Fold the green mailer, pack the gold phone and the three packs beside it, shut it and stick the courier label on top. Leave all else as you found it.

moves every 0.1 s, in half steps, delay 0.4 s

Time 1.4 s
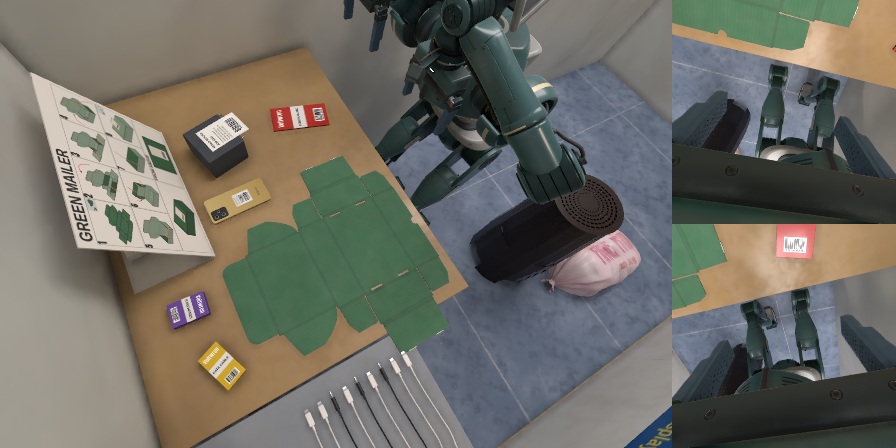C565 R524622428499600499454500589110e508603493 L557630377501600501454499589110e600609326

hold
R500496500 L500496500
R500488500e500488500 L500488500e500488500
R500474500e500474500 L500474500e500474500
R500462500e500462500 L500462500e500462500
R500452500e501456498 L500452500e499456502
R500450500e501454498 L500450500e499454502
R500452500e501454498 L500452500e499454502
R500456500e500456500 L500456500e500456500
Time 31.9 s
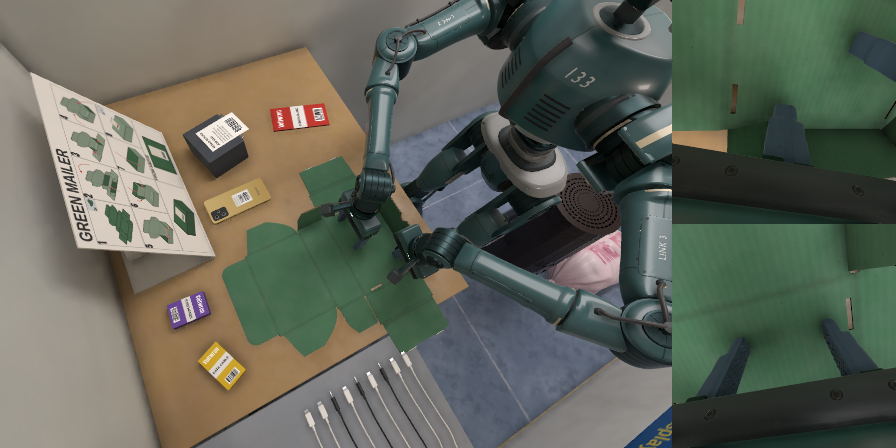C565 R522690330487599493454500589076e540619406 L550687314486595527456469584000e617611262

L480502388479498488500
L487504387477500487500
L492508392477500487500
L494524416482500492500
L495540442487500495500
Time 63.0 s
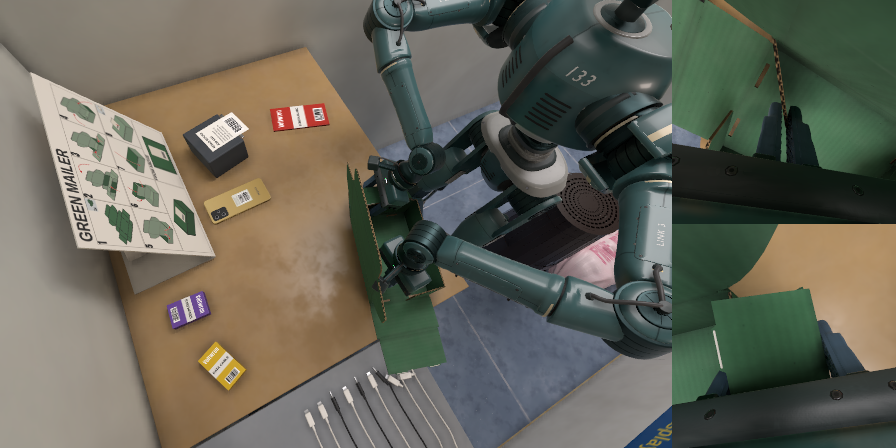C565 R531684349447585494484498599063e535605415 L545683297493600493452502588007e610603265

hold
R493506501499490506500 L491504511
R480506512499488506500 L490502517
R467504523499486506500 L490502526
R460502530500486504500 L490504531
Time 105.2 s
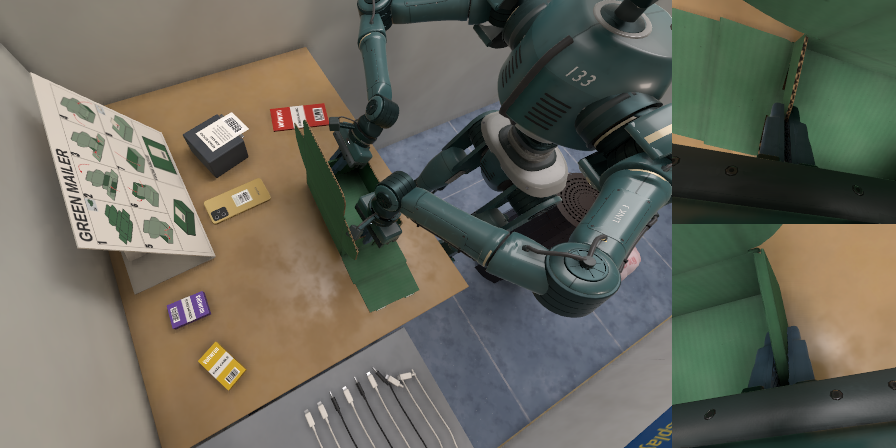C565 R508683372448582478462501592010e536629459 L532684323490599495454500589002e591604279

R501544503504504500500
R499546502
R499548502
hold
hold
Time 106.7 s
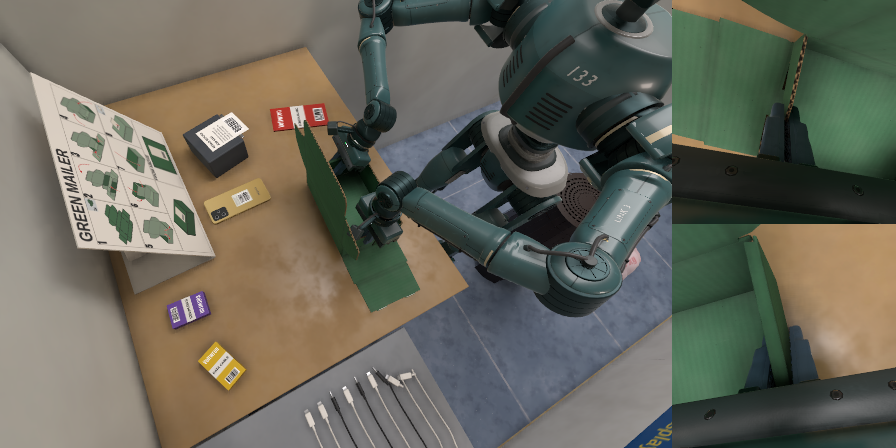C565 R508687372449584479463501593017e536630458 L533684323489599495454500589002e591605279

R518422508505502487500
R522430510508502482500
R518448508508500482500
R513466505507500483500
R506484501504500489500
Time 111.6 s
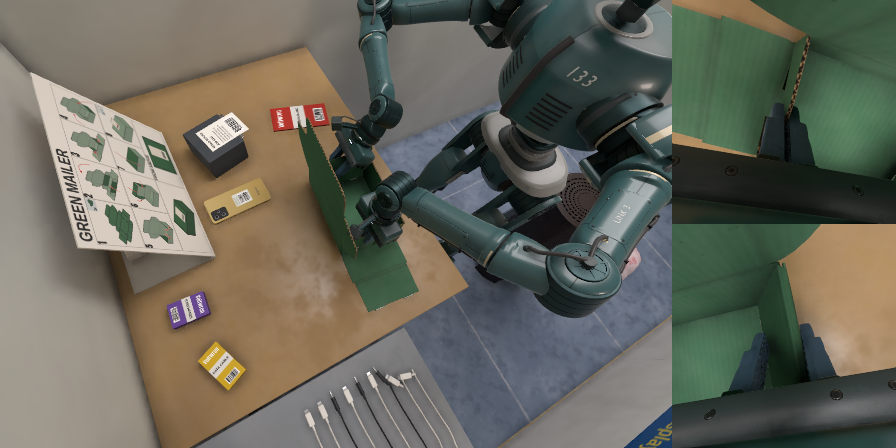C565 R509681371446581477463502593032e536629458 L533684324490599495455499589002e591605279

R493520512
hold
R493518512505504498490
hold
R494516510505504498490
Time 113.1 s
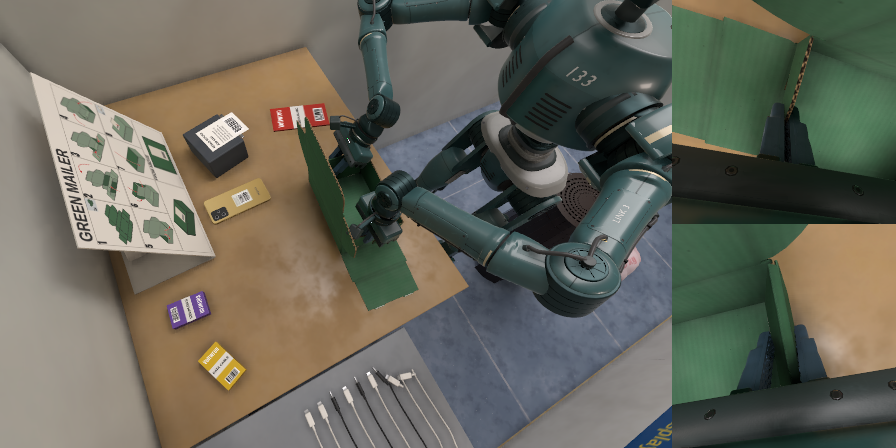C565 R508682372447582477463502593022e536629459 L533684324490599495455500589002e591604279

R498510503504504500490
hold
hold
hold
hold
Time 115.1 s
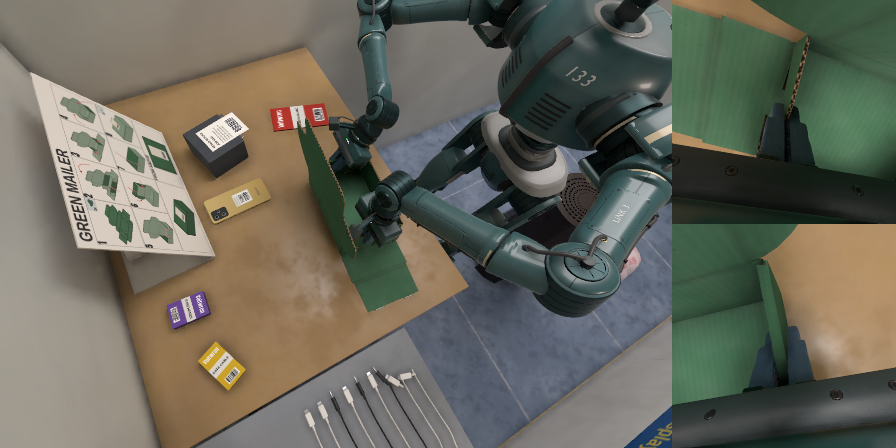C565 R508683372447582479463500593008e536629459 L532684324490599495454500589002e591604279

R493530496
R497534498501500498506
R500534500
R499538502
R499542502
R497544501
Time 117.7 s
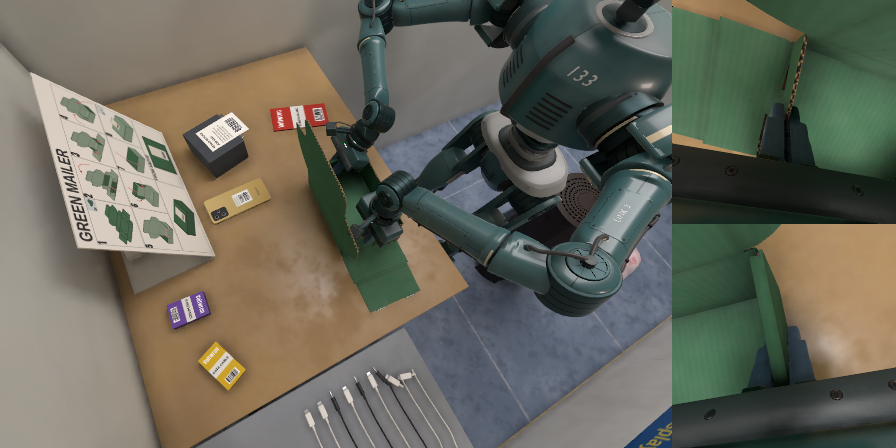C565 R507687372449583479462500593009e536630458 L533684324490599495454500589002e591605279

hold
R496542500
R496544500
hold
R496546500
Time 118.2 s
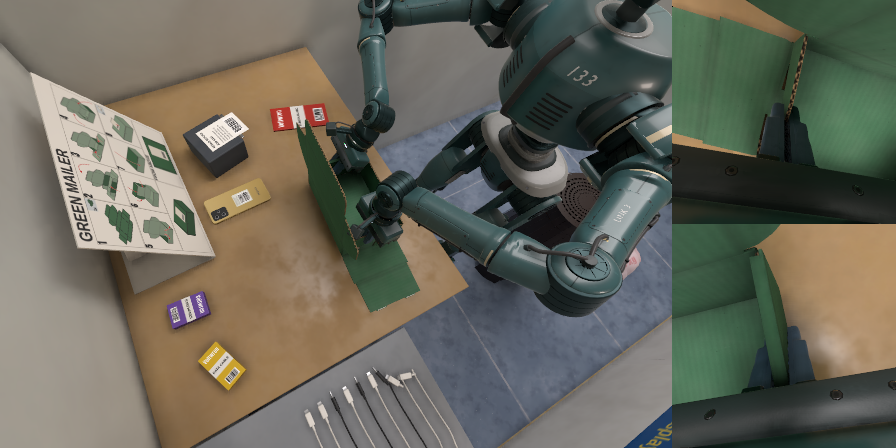C565 R507687372449583479462500593009e536630458 L533684324490599495454500589002e591605279

hold
hold
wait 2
R496544500499500506510
R496544500499500506504
hold
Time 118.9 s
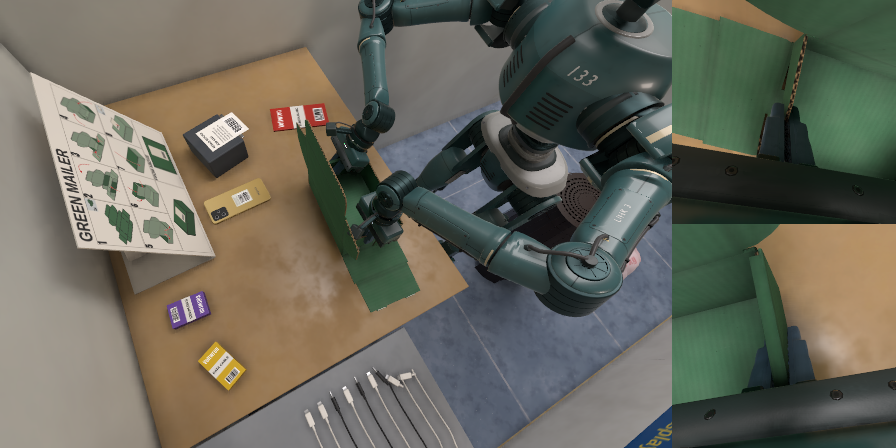C565 R507687372449583479462500593010e536630458 L533684324490599495454500589002e591605279

R495544502
hold
hold
hold
hold
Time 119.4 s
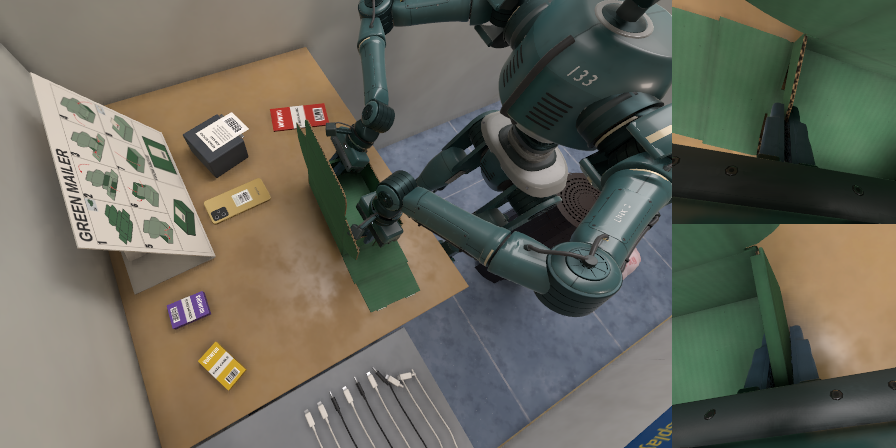C565 R508687371450584478461501592014e536630458 L533684324490599495454500589002e591605279

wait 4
R493530501
R492518498501500507504
R492504498
R492488498499500506508
R501462503500500500500
R512436507505500491500
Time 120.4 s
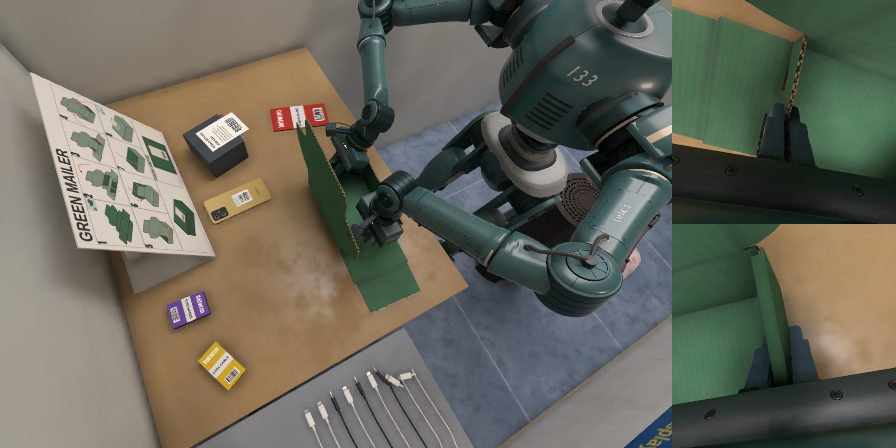C565 R508687371450584479461500592014e536630458 L533684324490599495454500589002e591605279

R520428509509500484500
R522436510509500480500
R518452508509500480500
R513468505507500483500
R506484501
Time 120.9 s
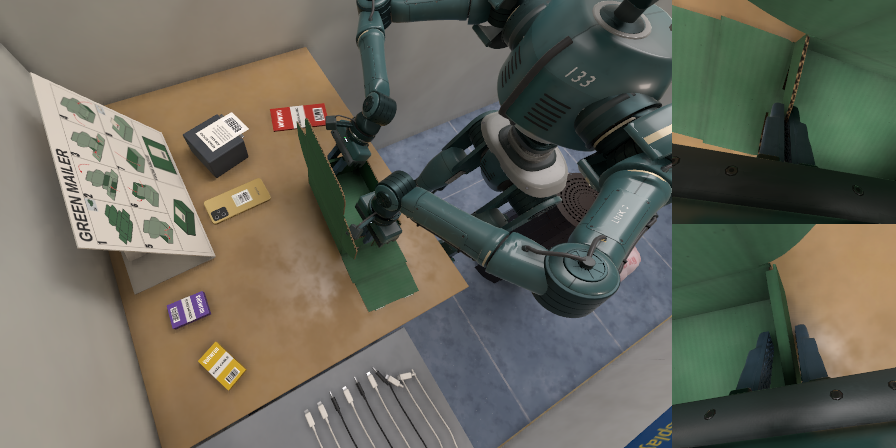C565 R509677372454586480460500592024e534624458 L533684324490599495455500589002e591604279

R502496501502500497500
hold
hold
R503500486503502495536 L500502500500500500520
R509500471504502489500 L500498500
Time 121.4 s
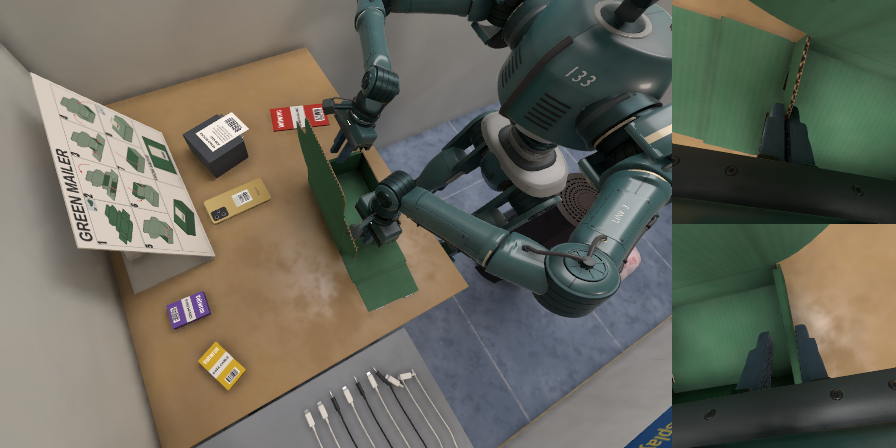C565 R513668374465593485460500592024e533619457 L533684324490599495455500589002e591604279

R513500459506500485500 L500474500
R516502454507500483500 L501448498
R520508452508502482500 L506430485502504497500
R519518453508502482500 L514430467504506493500
R513540468504500489500 L525448438506510485500
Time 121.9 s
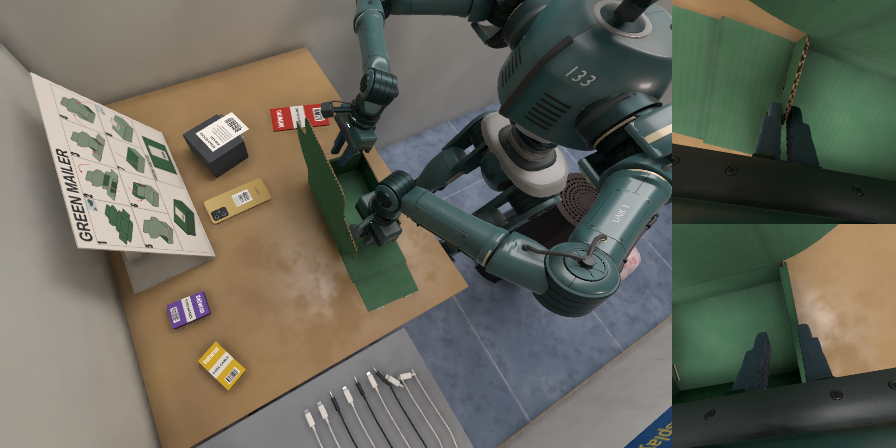C565 R514667370471595488461500592038e532619450 L533683324490599495454500589016e591603279

R506558485 L536472415508514482478
R502564497500500500500 L545494404507510488500
R500558500 L549510404
R500552500500500500500 L553526406e570506461
R500548500 L547540412498500499500
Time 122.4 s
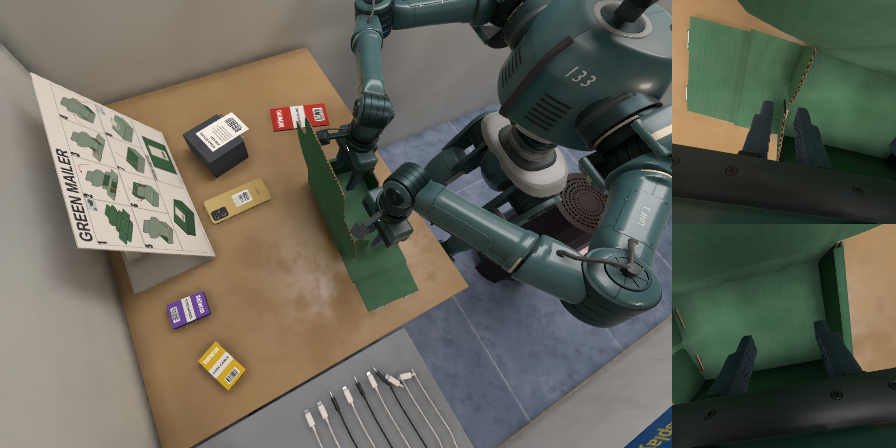C565 R518672359484598493462500592060e532620438 L535668317495600498459500591022e597598274

R502540501 L536562428
R500532500 L525584447
R499526502 L513586468
R499526502 L506574485
L501558494
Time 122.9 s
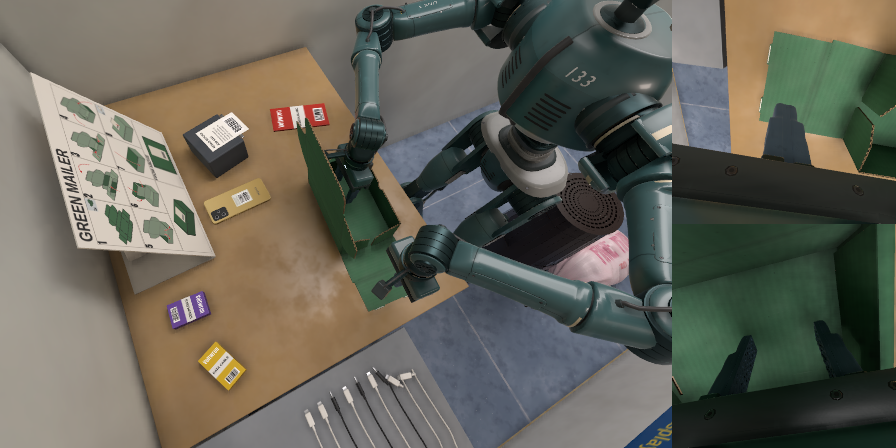C565 R518687359484599494462500592060e534627437 L548671291500600501463499593000e615600263

L497542496
R499526502 L496522500
hold
hold
L493506508
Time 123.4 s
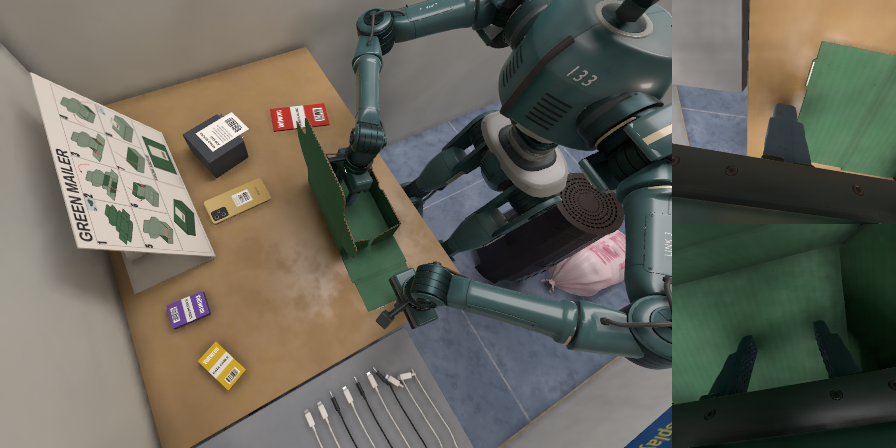C565 R518690359484598493462500592059e534629437 L552692284500600501463500593000e617609262

L490502517
L489502524
L488502521
L491500516
L491494516
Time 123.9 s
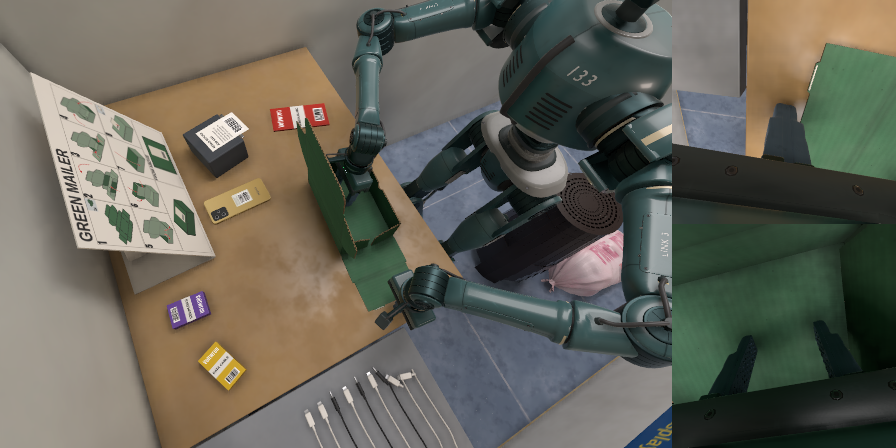C565 R518690359484598493462500592059e534629437 L552692284500600500463500593000e617609262

L491484516
L491474516
L488464521
L487460527e496478500
L484460532
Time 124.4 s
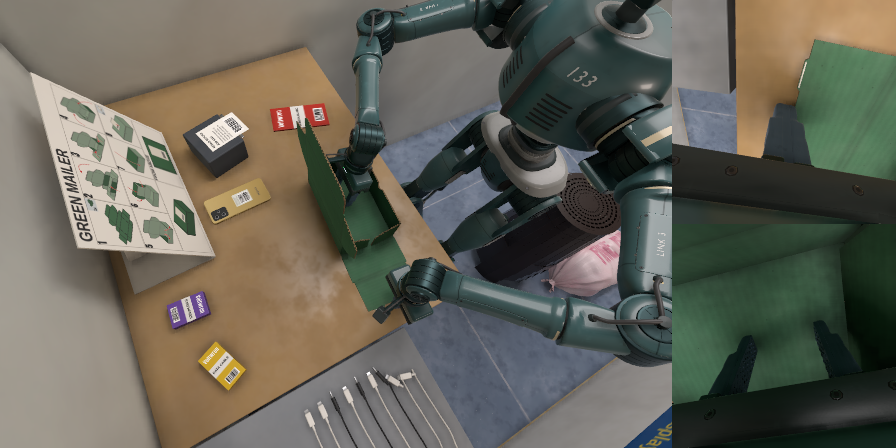C565 R518690359484598493462500592059e534629437 L551692286501600499462502593000e615608262

L483464539
L479472546
L478480552505502503500
L475496557511502509500
L475508557517502514500
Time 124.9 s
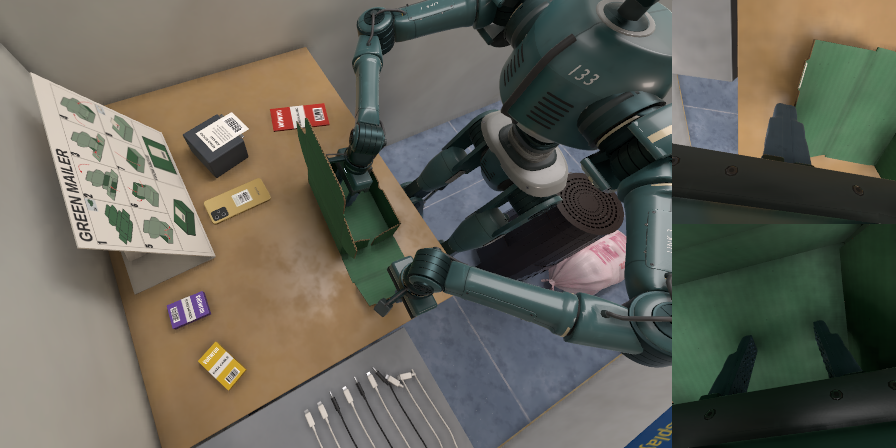C565 R518690359484598493462500592059e534628437 L550682289501600499462502592000e614603263

L475512553520502518500
L476514551518502521500
L476526546518504521500
L479534541518504521500
L483538530520504518500
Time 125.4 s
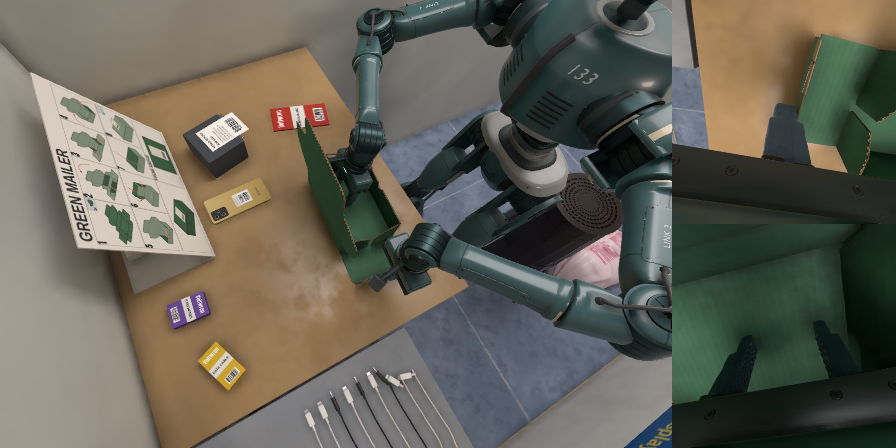C565 R518690359484598493462500592059e534628437 L545678302493600507463491593000e612604264

L490536517517502510500
L502516488502500497500
L513496459485498482500e496478500
L519494446479496477500e486470504
L519506449477496476500e479482509
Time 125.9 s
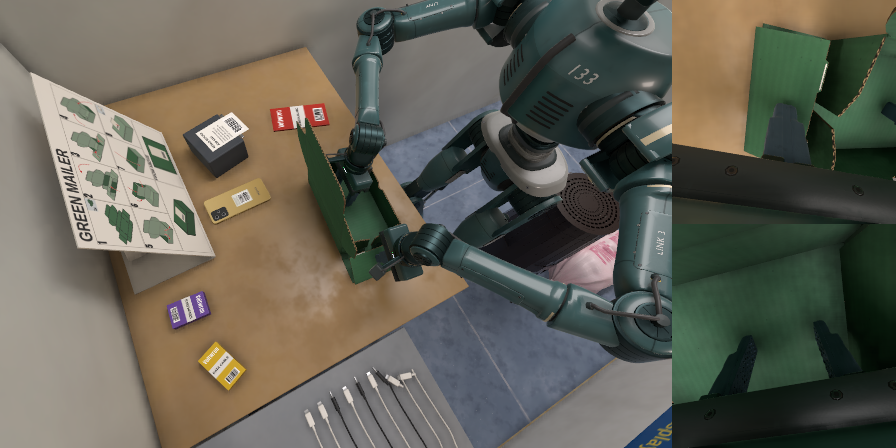C565 R518690359484598493462500592059e534628437 L540685313476594523469470590000e614611263

L514520458477498476500
L508530473477500476500
L502530485484500484500
L498526495
L499522497
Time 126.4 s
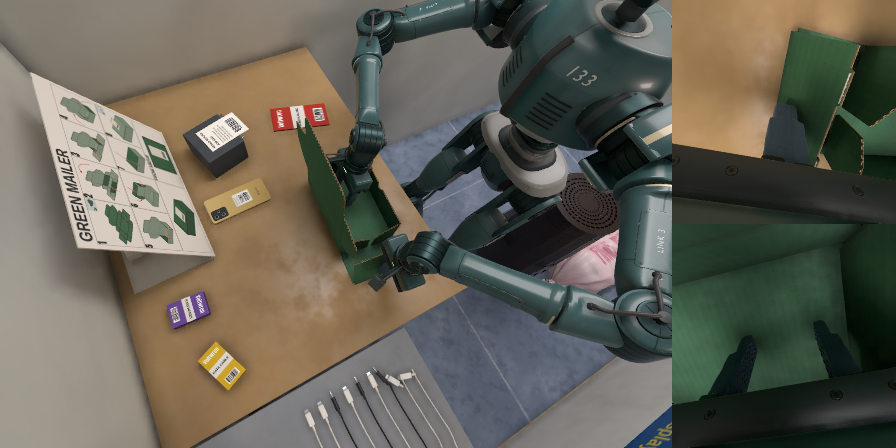C565 R518690359484598493462500592059e534629437 L544686302491599509464488592000e610607264

L498518499
L497512501
hold
hold
L493506508
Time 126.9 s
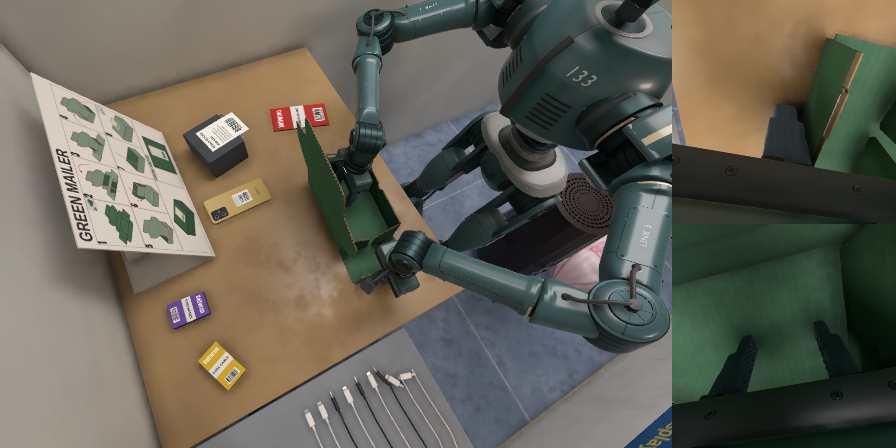C565 R518690359484598493462500592059e534629437 L546692300500600500463500593000e606609267

L489502515
L488502521
L491502516
L492500510
L494496510
L495488513
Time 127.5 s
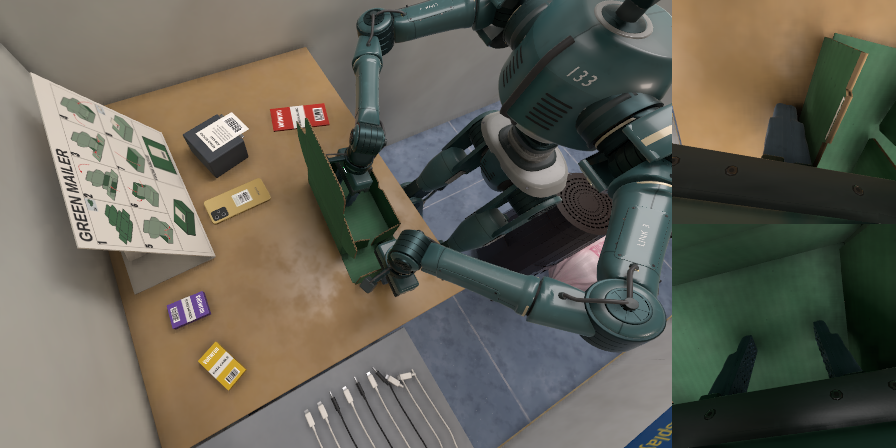C565 R518690359484598493462500592059e534629437 L545692302500600500463500593000e604609268

L497480514
L497468517508502507500
L497460517514502512510
L495462518523504520500
L493468521532504525524
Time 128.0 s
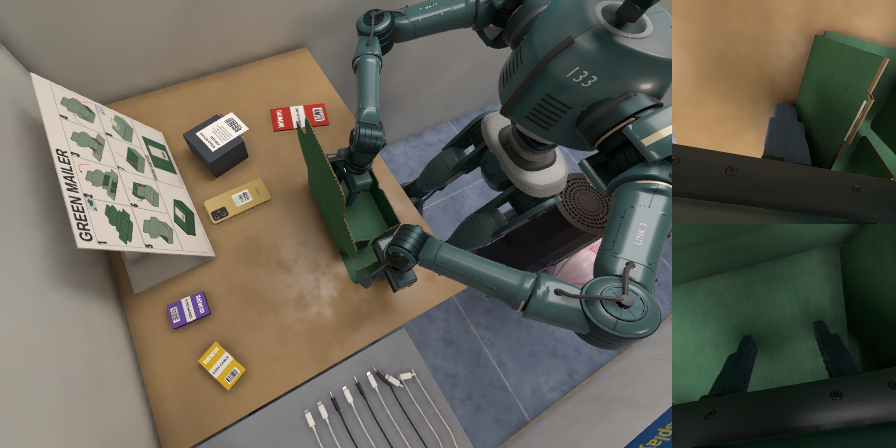C565 R518690359484598493462500592059e534629437 L544691302500600499462501593000e604608268

L486480533539506529500
L484496541541508530524
L481508538539508529500
L482510529538508526520
L486510517537508520500
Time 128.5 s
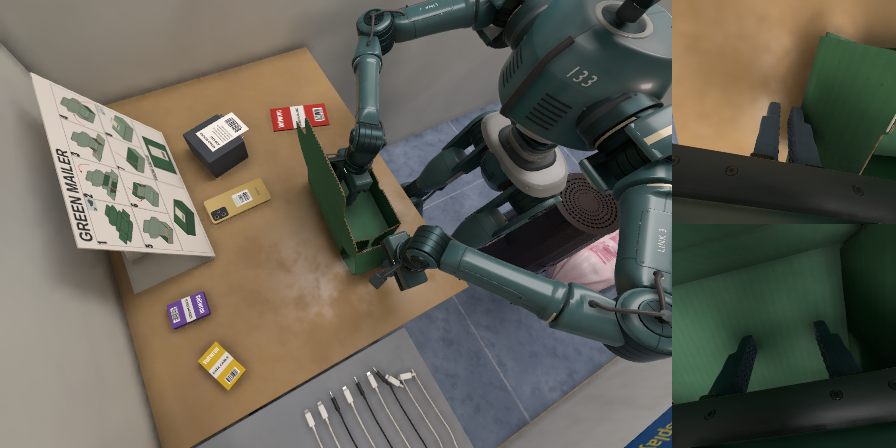C565 R518690359484598493461500592060e534629437 L544681305484597516465480591019e617607262

L492506507534508517513
L501482487533506514500
L507462474532506513500
L506474490524504511500
L501502514518504508500e516536504
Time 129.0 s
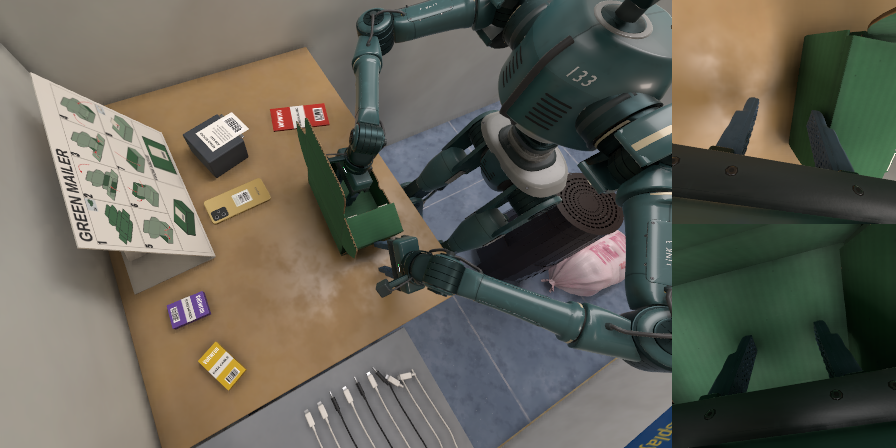C565 R518690359484598493461500592060e534629437 L540682313466580549480443580055e626617259

L487504527507502504500e498536508
L475492532496500500500e480514507
L464484540480496495500
L461488545466492490503
L460492547458490488500
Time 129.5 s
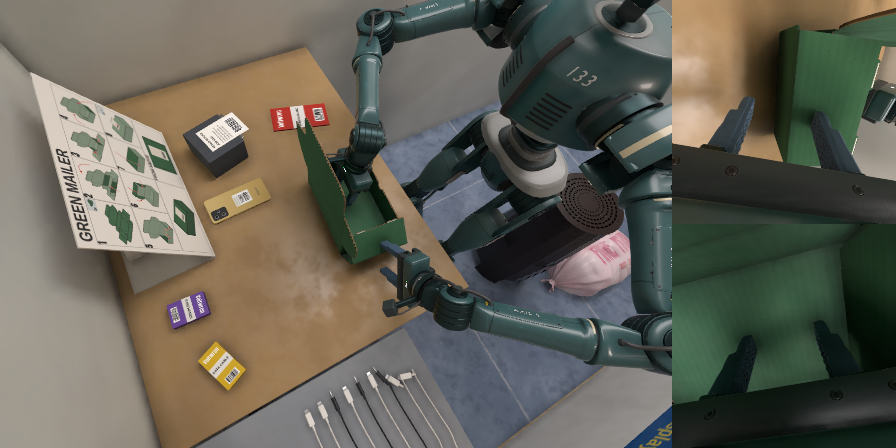C565 R518690359484598493461500592060e534629437 L541677312461564566489425565059e632623259

L461496545455488491504
L466504532456488493500
L473510519456488496494
L481516510458486497500
L486520504461488501491
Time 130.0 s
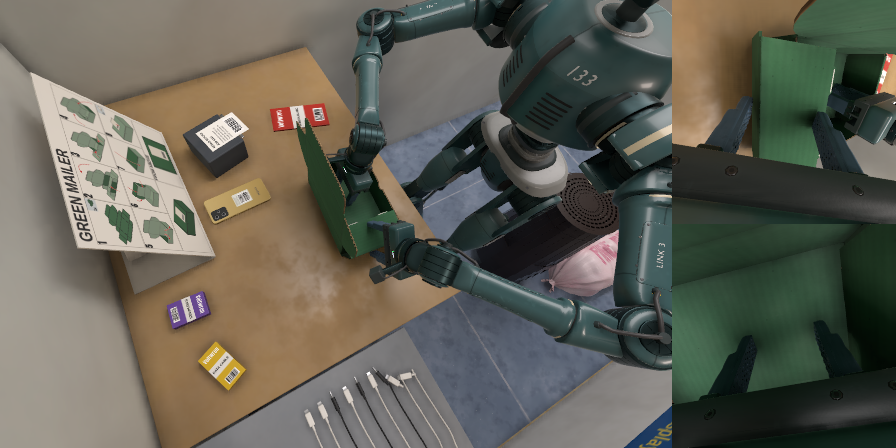C565 R518690359484598493461500592060e534629437 L533674323463581546482445582066e615616263

L491522500471492507500
L494526499482496511496
L497528498489498512500
L499530497491498511494
L500528496494498510500
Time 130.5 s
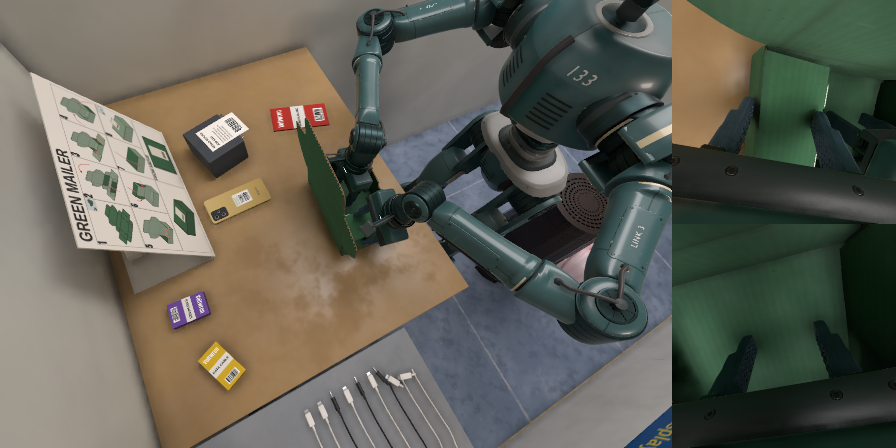C565 R518690359484598493461500592060e534629437 L528676327462592510472478593058e602612270

L502526497495500509490
L502522492490498506500
L501522494487494502490
L501522489486492501490
L500520491487494502490
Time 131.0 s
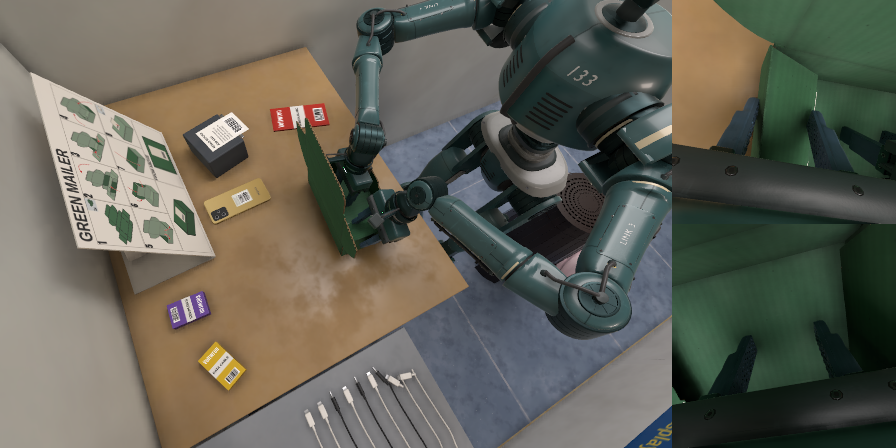C565 R518690359484598493462500592060e534629437 L528681326451587496470487594050e600615271

L501518487490494501490
L501516482494496499490
L500514484497498498490
L501512487499498497490
L500510488499498497490
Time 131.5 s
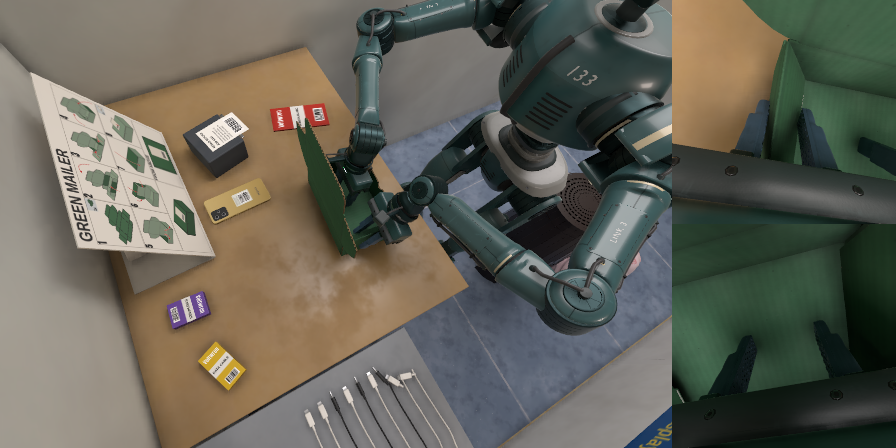C565 R518690359484598493462500592060e534629437 L529684323447583483465497594029e598617273

L499508490499500497491
L498508492499500497491
L498508492499500497492
L497508494499500497493
L497508494499500497493
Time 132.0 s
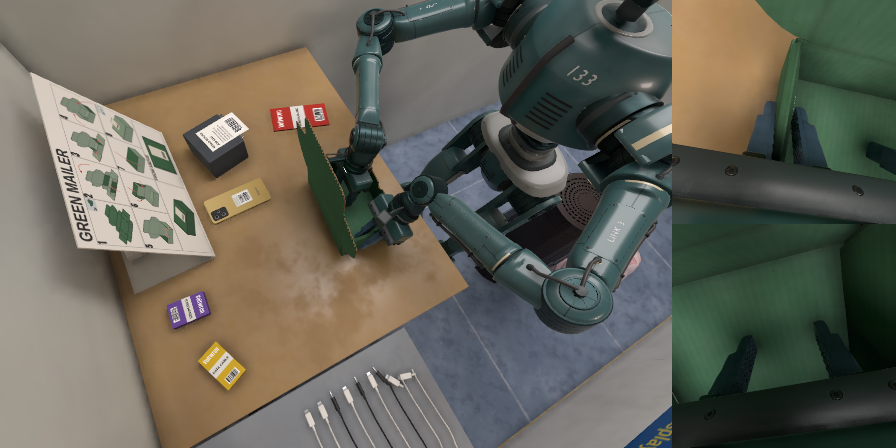C565 R518690359484598493462500592060e534629437 L529685322446582479463499593016e598617274

L497508494499500497493
hold
hold
hold
hold
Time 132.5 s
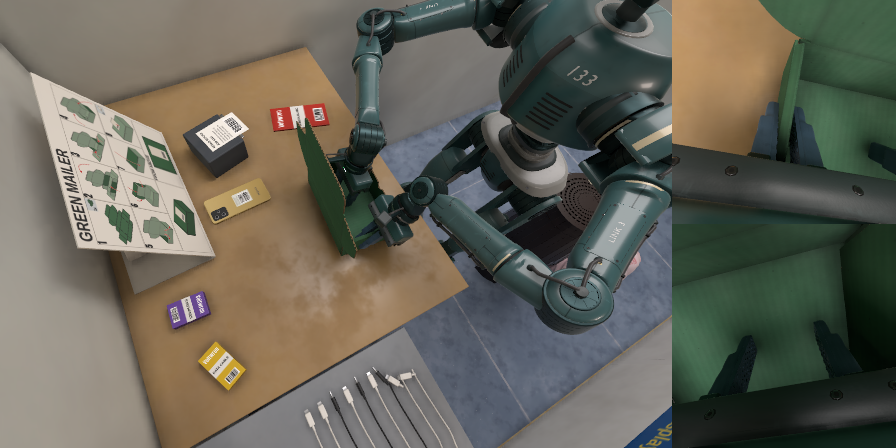C565 R518690359484598493462500592060e534629437 L529685321447582479463500593012e598617274

hold
L497506498
hold
hold
hold
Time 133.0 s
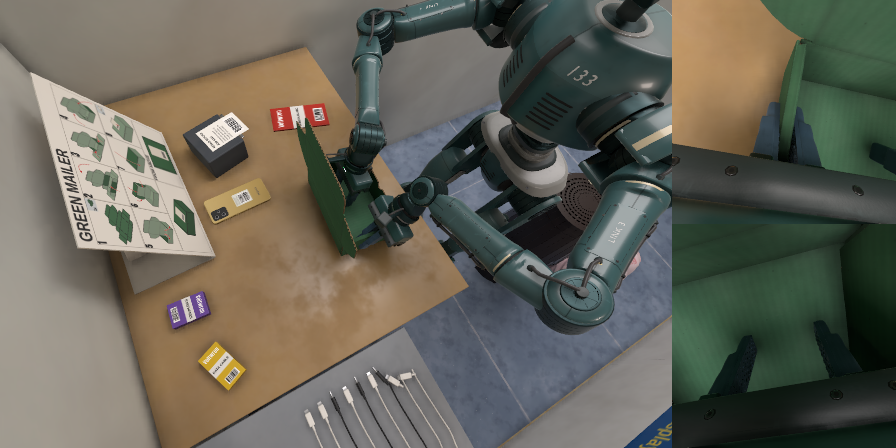C565 R518690359484598493462500592060e534629437 L529685321447582479463500593010e598617273

hold
hold
L496506500501500498495
hold
hold
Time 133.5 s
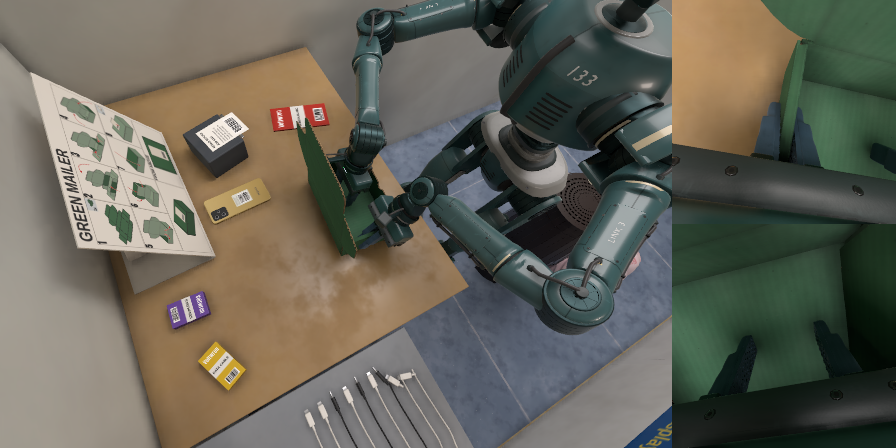C565 R518690359484598493462500592060e534629437 L529685321447582479463500593009e598617274

hold
L496514500501502498506
L496522500
L496530500
L496538500501500498506
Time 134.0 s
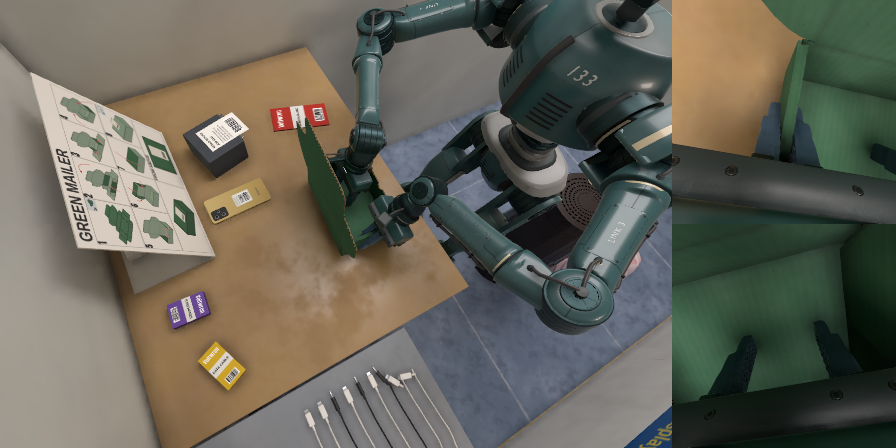C565 R518690359484598493462500592060e534629437 L529685321447582478463500593008e598617274

L497538501
L499540502502502497500
L499544502
L497546501
L497546501
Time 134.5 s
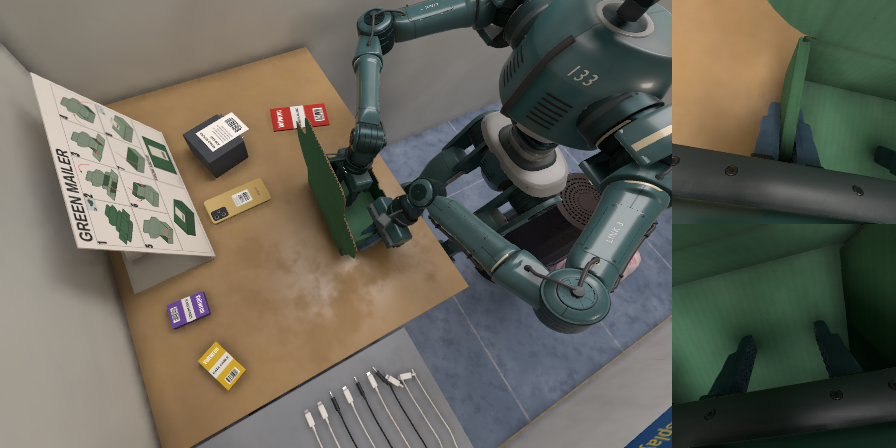C565 R518690359483598493462500592060e534629437 L529687321446581478462500593009e598619274

hold
hold
hold
hold
hold
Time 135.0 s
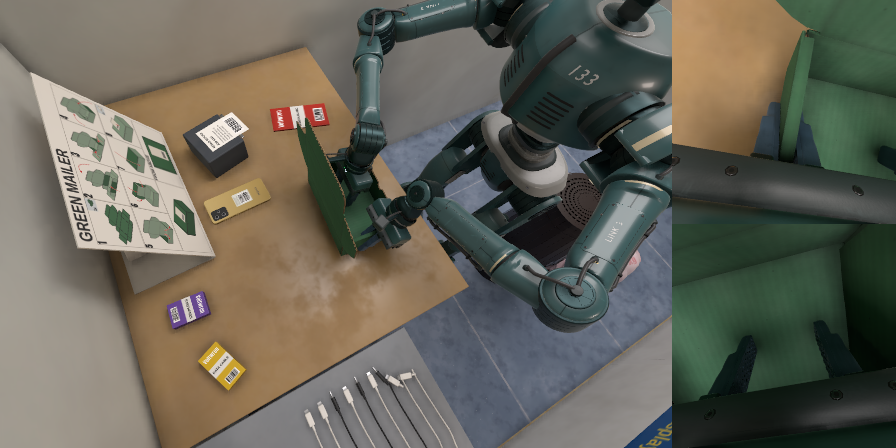C565 R518690359483598493462500592060e534629437 L529688321448583479462500593009e598619274

L496544500
hold
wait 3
L496546500
hold
hold
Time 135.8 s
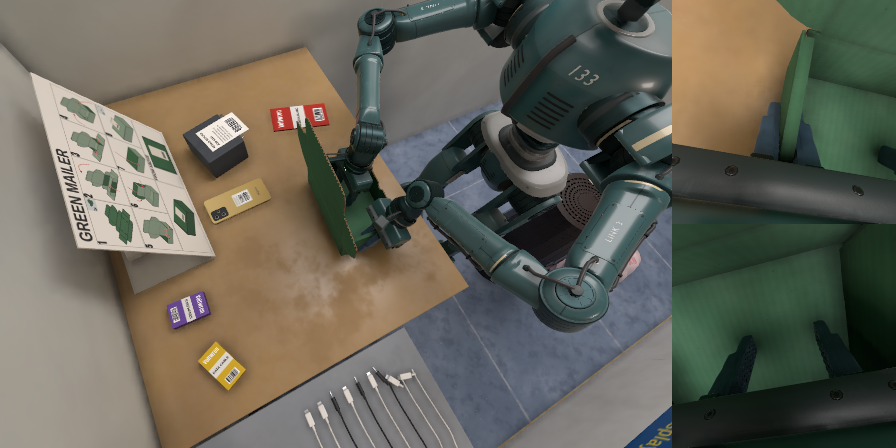C565 R518690359483598493462500592060e534629437 L529688321448583479462500593009e598619274

hold
L496546500
hold
hold
L497546498499502502510
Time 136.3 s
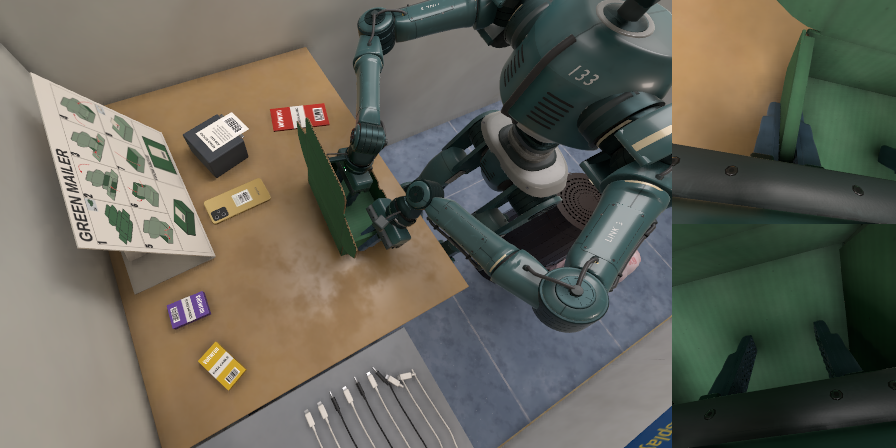C565 R518690359483598493462500592060e534629437 L529688321448583479462500593009e598619274

L497546498498502503504
L497546498498502503500
hold
hold
hold
hold
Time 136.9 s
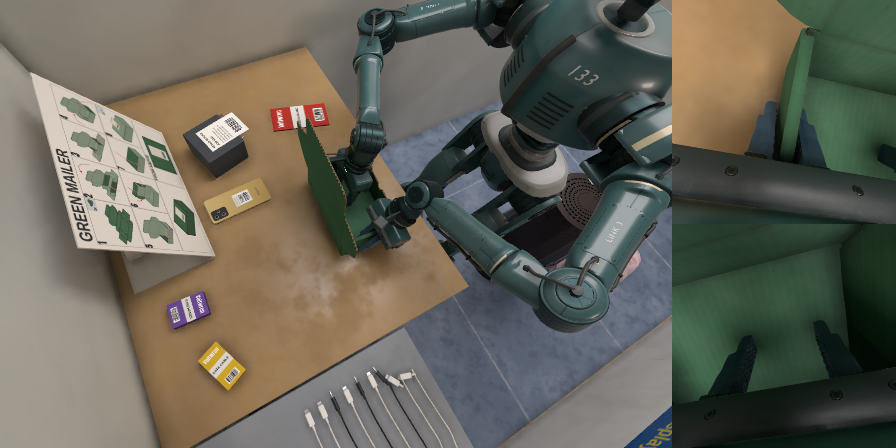C565 R518690359483598493462500592060e534629437 L529689321448583480463499593019e598619274

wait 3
L496538495
L496526495
L496512495495498504504
L496500495
L501478498497498501506
L511450501501498494500
L518434505505500487500
